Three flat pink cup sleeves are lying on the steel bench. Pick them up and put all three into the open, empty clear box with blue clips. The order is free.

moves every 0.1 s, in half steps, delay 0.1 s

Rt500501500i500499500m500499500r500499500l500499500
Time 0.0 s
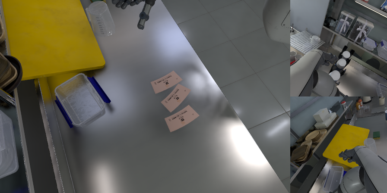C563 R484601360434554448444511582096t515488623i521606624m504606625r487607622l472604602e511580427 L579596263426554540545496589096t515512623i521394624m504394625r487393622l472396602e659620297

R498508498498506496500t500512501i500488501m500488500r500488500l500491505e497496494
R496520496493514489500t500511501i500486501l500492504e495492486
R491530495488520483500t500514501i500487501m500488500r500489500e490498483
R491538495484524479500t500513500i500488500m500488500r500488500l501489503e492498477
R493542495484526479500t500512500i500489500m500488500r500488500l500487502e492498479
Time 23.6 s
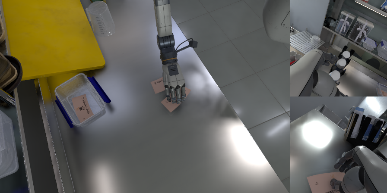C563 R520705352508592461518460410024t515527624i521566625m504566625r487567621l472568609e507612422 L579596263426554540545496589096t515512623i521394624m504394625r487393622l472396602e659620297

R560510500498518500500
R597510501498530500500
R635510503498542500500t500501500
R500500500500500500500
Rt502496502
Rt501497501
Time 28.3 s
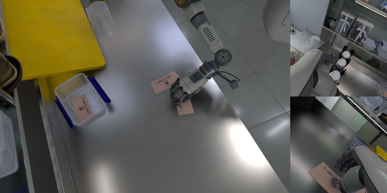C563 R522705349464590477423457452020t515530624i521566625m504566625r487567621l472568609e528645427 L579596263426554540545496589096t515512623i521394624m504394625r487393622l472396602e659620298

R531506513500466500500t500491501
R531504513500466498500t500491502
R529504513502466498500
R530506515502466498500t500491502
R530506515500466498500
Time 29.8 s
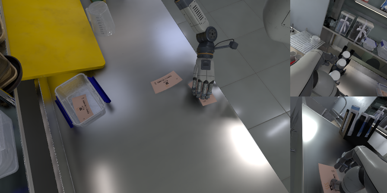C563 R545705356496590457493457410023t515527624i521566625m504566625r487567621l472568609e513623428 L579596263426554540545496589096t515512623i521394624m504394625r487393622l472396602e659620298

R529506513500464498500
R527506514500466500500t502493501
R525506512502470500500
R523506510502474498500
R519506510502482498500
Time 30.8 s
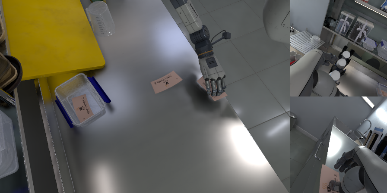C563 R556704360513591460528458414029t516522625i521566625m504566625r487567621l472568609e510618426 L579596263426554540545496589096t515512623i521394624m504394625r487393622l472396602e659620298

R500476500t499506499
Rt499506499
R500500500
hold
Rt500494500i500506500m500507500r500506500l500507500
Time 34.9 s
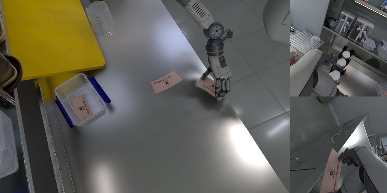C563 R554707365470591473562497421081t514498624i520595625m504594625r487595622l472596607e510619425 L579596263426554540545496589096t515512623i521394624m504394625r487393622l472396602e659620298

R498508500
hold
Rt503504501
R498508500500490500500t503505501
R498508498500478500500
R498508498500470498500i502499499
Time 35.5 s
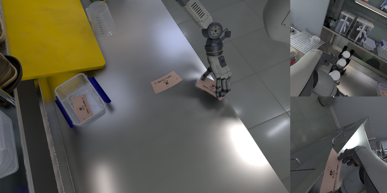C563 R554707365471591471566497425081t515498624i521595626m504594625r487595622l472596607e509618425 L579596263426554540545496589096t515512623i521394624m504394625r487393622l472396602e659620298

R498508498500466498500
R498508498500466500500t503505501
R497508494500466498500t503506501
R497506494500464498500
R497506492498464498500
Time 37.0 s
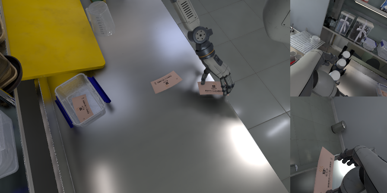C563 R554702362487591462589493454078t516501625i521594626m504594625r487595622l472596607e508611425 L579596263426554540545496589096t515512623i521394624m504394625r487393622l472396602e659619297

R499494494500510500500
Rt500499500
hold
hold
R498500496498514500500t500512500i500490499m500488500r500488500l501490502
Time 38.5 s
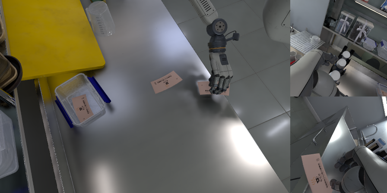C563 R554700360470587461543476413025t515526625i521567625m504567625r487567622l473569609e520622439 L579596263426554540545496589096t515512623i521394624m504394625r487393622l472396602e659620297

R526500520469518491500t500501500i500499500m501500500e532524517
R528500519467516491500t500505499i500497500m500498500e538528519
R528502521467516491500t501509498i500495499m500498499e544532518
R528502521467516491500t500499500i500500501m500500501e545536514
R528500519469516491500i500502500m500501500
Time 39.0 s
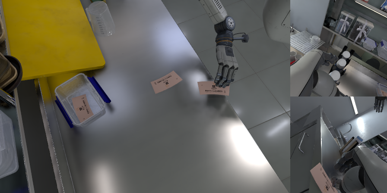C563 R561700365469575441525447419015t516534623i521563625m504565624r487567622l473569609e530629445 L579596263426554540545496589096t515512623i521394624m504394625r487393622l472396602e659620298

R530500519469518491500
R528502519469518491500i500501500
R528502519469516491500
R528502519469516491500
R528504519469518491500
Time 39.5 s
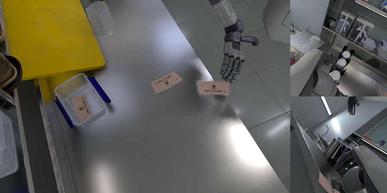C563 R569699370464557426507423436023t515528624i521566625m504566625r487567622l473569609e544639447 L579596263426554540545496589096t515512623i521394624m504394625r487393622l472396602e659620297

R524508516469518493500
R517520512469518493500
R509532511469518491500
R503542508471516491500
R498544504473514492500
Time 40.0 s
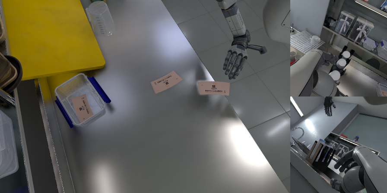C563 R573704374456537418492408463023t515528624i521566626m504566625r487567622l473569609e562652441 L579596263426554540545496589096t515512623i521394624m504394625r487393622l472396602e659620297

R489534487479512494500
R479522466489508495500
R472510456498504498500
R472504456500502500500
R479500472
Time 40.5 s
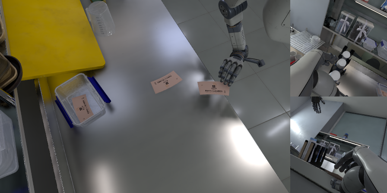C563 R569710367451527417486404477023t515528624i521566626m504566625r487567622l473569609e571661427 L579596263426554540545496589096t515512623i521394624m504394625r487393622l472396602e659620297

R493500491
hold
hold
R500498500t500502501i500496500m500497501r500496500l500497500
R500496500t500504501i500494500m500496501r500495500l500495500
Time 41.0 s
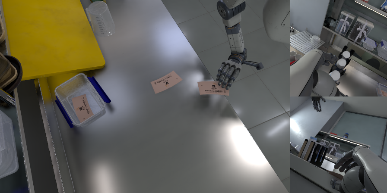C563 R567710365451528417486404476023t515528624i521566626m504566625r487566622l473569609e570661426 L579596263426554540545496589096t515512623i521394624m504394625r487393622l472396602e659620297

R500496500t500504500i500494500m500495500r500495500
R500496500t500506500i500494500m500494500r500495500l500496500
R500494500t500506500i500494500m500494500r500495500l500496500
R498490500t500505500i500494500m500494500r500495500l500496500
R494472499t500506500i500494500m500494500r500494500l500496500
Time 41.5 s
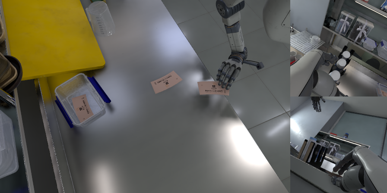C563 R567708365451528417486404476006t515535625i521556626m504557626r487558622l473562609e569661428 L579596263426554540545496589096t515512623i521394624m504394625r487393622l472396602e659620297

R483454494502498502500t500506499i500494499m500494499r500494500l500496500
R454442484509496507500t500506500i500493499m500494500r500494500l500496500
R429438474513494509500t500507499m500494499r500494500l500496500
R415440472511490511500t500504499i500496499m500498499r500495500l500494500
R409446472511488511500t501511497i499493498m501496498l500493500
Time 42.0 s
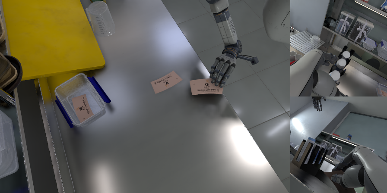C563 R556695361452531418491405469000t515538626i522553626m503551627r487549622l473555609e556652439 L579596263426554540545496589096t515512623i521394624m504394625r487393622l472396602e659620297

R403452473511486511500t501516494i499490496m501495497
R403456475509484511500t501520493i498488496e401438493
R399460475509484509500m500495497e402434481
R395466476509484507500
R395472478509486507500
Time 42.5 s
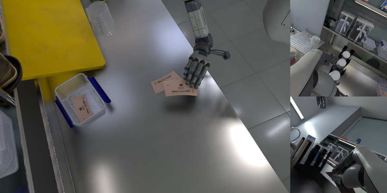C563 R530682353462536415505409459000t515539625i521553626m504551626r487547622l473549609e529635439 L579596263426554540545496589096t515512623i521394624m504394625r487393622l472396602e659620298

R393474478511488507500
R393476478513490505500
R393480478513492505500
R395482478513494505500
R395482478512496503500
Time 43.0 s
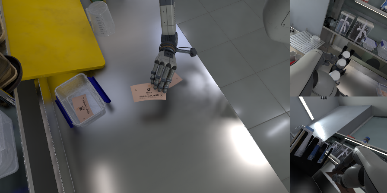C563 R501676347470543415515414451000t515539625i521553626m503551626r487547622l473549609e512618430 L579596263426554540545496589096t515512623i521394624m504394625r487393622l472396602e659620298

R393484478514500501500
R393486478516502501500
R396488480518506498500
R394488480520510498500
R396490480522516496500
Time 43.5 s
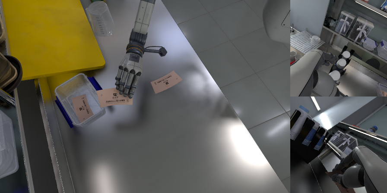C563 R472672341469556423515423438000t515539625i521553626m503551626r487547622l473549609e507612423 L579596263426554540545496589096t515512623i521394624m504394625r487393622l472396602e659620297

R400492481524522494500
R410494484523526492500
R420496487521530490500
R437498490519532490500
R447500491519532492500
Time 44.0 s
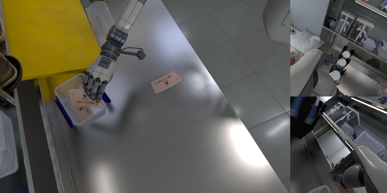C563 R446670337459572444493437423000t515539625i521553626m503551626r487547622l473549609e506613420 L579596263426554540545496589096t515512623i521394624m504394625r487393622l472396602e659620297

R455500492519532492500
R463500493517532490500
R473500494517532490500
R478502496515532491500
R482504502515534491500
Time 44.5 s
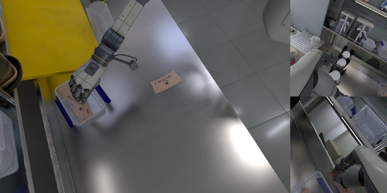C563 R436670336453584471464452420000t515539625i521553626m503551626r487547622l473549609e506616418 L579596263426554540545496589096t515512623i521394624m504394625r487393622l472396602e659620297

R482502506513534491500
R484500505513534491500
R486498503513534493500
R488498501512530495500
R490500501510522495500
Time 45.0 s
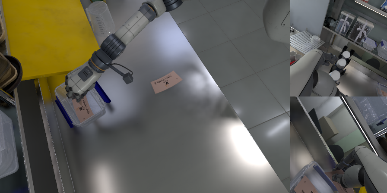C563 R431671339456590496436466431000t515539625i521553626m503551626r487547622l473549609e510633411 L579596263426554540545496589096t515512623i521394624m504394625r487393622l472396602e659620297

hold
R500500500502504500500
hold
hold
R500526500
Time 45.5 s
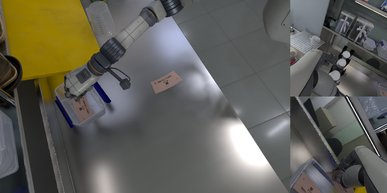C563 R431671339457590503430469435000t515539625i521553626m503551626r487547622l473549609e510635406 L579596263426554540545496589096t515512623i521394624m504394625r487393622l472396602e659620297

R500550500500498500500
R500564500
R500568500
R500564500
R500554500
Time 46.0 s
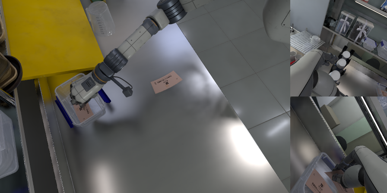C563 R430685339458590503431469434000t515539625i521553626m503551626r487547622l473549609e513639403 L579596263426554540545496589096t515512623i521394624m504394625r487393622l472396602e659620297

R500542500
R502532500
R500516500
hold
hold
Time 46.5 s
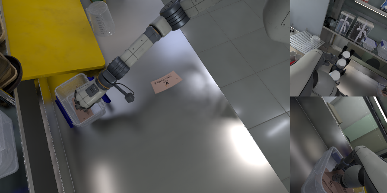C563 R430694339457590502431469434000t515539625i521553626m503551626r487547622l473549609e515643399 L579596263426554540545496589096t515512623i521394624m504394625r487393622l472396602e659620297

hold
R500498502t501516494i500490496m501496498r500501500l499501500
R500496502t501505497i500499498m501504499r500508500l499507501
R500498500t500493499i500511500m500512500r500515500l499514501
R500502500t500488499i500514500m500513499r500516499l500516500
R500504500t500487500i500511499m500511500
Rt500493500i500504499m500505500l501507499
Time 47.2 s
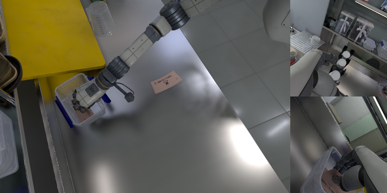C563 R430694339457590502431469435012t515535624i521562626m504561625r487561622l472562610e515643400 L579596263426554540545496589096t515512623i521394624m504394625r487393622l472396602e659620297

hold
hold
R500468500
R500438500498498500500
R506432503498488502500
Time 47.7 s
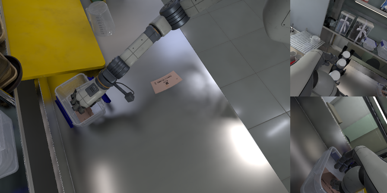C563 R430691339457590502431469435024t515527624i521566625m504566625r487566621l473569609e515642401 L579596263426554540545496589096t515512623i521394624m504394625r487393622l472396602e659620297

R515444507498476504500
R519468508498468504500
R521490508496466504500
R523500512497466506500
R527498514494464505500
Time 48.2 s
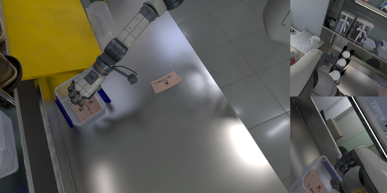C563 R434679340454589491448465422024t515527624i521566625m504566625r487566621l473569609e511632414 L579596263426553540545496589096t515512623i521394624m504394625r487393622l472396602e659620297

R534498515494464503500
R536498521492466503500
R545498528490468499500
R555498533489468493500
R572502539489468491500
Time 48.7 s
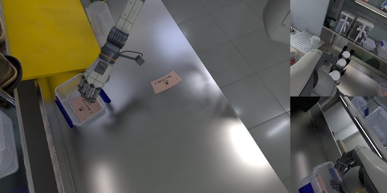C563 R444679344457585470477458412024t515527624i521566625m504566625r487566621l473569609e505608419 L579596263426553540545496589096t515512623i521394624m504394625r487393622l472396602e659620297

R582502543489472489500
R589506546489478487500
R591508546491484485500
R593512546493490487500
R594518543497494486500
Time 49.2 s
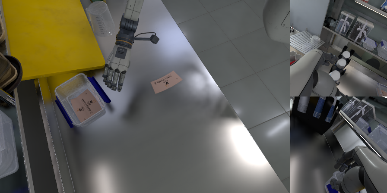C563 R466680355475585454493451413024t515527624i521566625m504566625r487566621l473569609e503593415 L579596263426554540545496589096t515512623i521394624m504394625r487393622l472396602e659620297

R596522539499496488500
R594526537501500492500
R594530535505502493500
R594534533508502497500
R591538530510502501500
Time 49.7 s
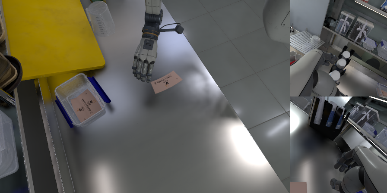C563 R492686366482587453490451413024t515527624i521566625m504566625r487566621l473569609e503592415 L579596263426554540545496589096t515512623i521394624m504394625r487393622l472396602e659620297

R587542528512502503500
R564546520510502503500
R537544511
R516528502502500500500
hold
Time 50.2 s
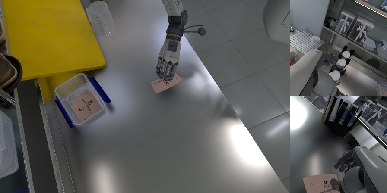C563 R511698373479590461489458410024t515527624i521566625m504566625r487566621l473569609e505602420 L579596263426554540545496589096t515512623i521394624m504394625r487393622l472396602e659620297

R500500500
hold
R498502500
R493512491
R490520483
R493522487
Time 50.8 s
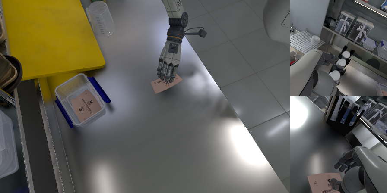C563 R511700372479590461489459410024t515527624i521566625m504566625r487566621l473569609e505604421 L579596263426554540545496589096t515512623i521394624m504394625r487393622l472396602e659620297

R495520492
R498518496
R500514498
R502508500
hold
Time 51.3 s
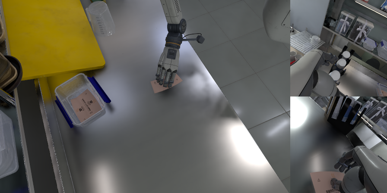C563 R510705370479590461489458410022t515529624i521566625m504566625r487566621l473569609e506608423 L579596263426554540545496589096t515512623i521394624m504394625r487393622l472396602e659620297

Rt501497501
hold
R502504500t501496502
R522504496t501495502
R545504492t502495502
R561504488t503494501
R569504490t504493501
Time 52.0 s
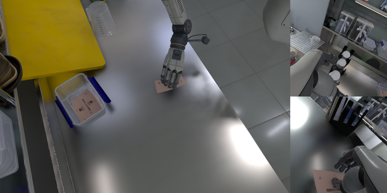C563 R516705369479590461489458410020t513531624i521566625m504566625r487566621l473569609e507610423 L579596263426554540545496589096t515512623i521394624m504394625r487393622l472396602e659620298

R573504489
R573504489t504493502
R573506487t504493502
R575506487t505493502
R575506489
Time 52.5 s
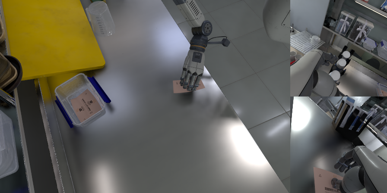C563 R534705365478590461489458410021t513530624i521566625m504566625r487566621l473569609e510618427 L579596263426554540545496589096t515512623i521394624m504394625r487393622l472396602e659620297

R575506489t505492501
R571506489t505491501
R563506490t505491501
R548504494t505491502
R530504497
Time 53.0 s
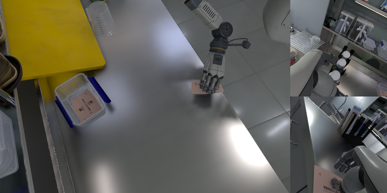C563 R552705362478590461489458410023t515528624i521566625m504566625r487566621l473569609e518630431 L579596263426554540545496589096t515512623i521394624m504394625r487393622l472396602e659620297

R514498499t505492502
R506492499
R500478500
R498468500t500498500
R500476500t497505499
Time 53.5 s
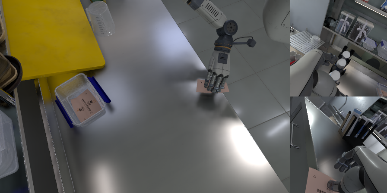C563 R555701361479590462489459410030t520521626i521566625m504566625r487566621l473569609e519631431 L579596263426554540545496589096t515512623i521394624m504394625r487393622l472396602e659620297

Rt496507498
hold
Rt498503499
R500500502498500500500
R509500511488502503500
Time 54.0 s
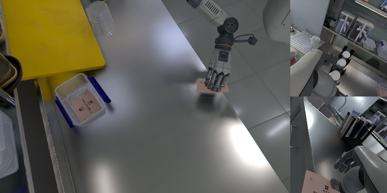C563 R555699361479590461489459410023t515528624i521566625m504566625r487566621l473569609e518629431 L579596263426554540545496589096t515512623i521394624m504394625r487393622l472396602e659620297

R520502522478506504500
R527504528470508505500
R529504529466508505500
R529502529466506505500
R529502529469506507500
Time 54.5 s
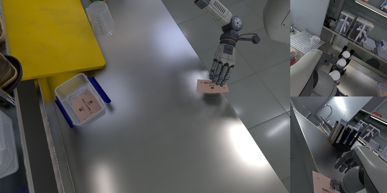C563 R560699367473577442486437423023t515528624i521566625m504566625r487566621l473569609e526636436 L579596263426554540545496589096t515512623i521394624m504394625r487393622l472396602e659620297

R529504529469508507500
R531504531466508505500
R529504529466508505500
R529508527468508505500
R524518524468508505500
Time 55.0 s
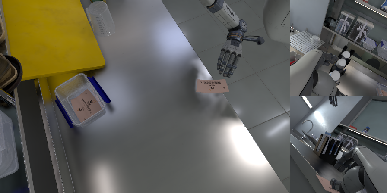C563 R568699375464553423486416448023t515528624i521566625m504566625r487566621l473569609e541646439 L579596263426554540545496589096t515512623i521394624m504394625r487393622l472396602e659620297

R518530518468508505500
R509540509472506505500e580542470
R500544500478506506500e579538466
R495542492484504503500e575532461
R488528475492502501500e544518472
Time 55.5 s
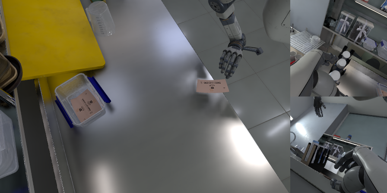C563 R571707378458530414488404473023t515528624i521566625m504566625r487566621l473569609e562658432 L579596263426554540545496589096t515512623i521394624m504394625r487393622l472396602e659620297

R478512460498502500500e511506487
R476504454e492502497
R478502460
R488500479
hold
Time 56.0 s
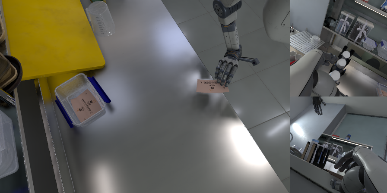C563 R566710368457527414488404476023t515528624i521566625m504566625r487566621l473569609e566661428 L579596263426554540545496589096t515512623i521394624m504394625r487393622l472396602e659620298

hold
hold
R500498500t500504500i500496500m500495500r500495500l500495500
hold
R500496500t500504500i500496500m500495500
R500494500t500504500i500495500m500495500r501495500l500496500
